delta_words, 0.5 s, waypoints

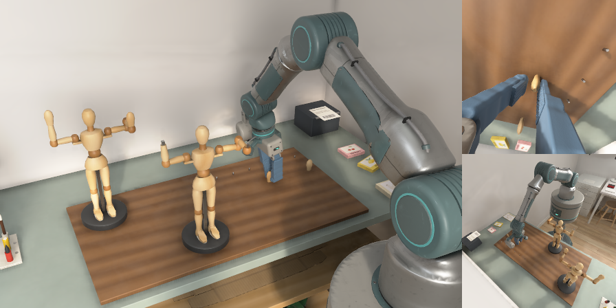R 119 812 1247, 18 98 10, -47 0 89, 21. Camera 844, 0 51 86, 100 0 0

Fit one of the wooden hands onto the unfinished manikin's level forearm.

R right 2 down 2 tipaway 0 close 12
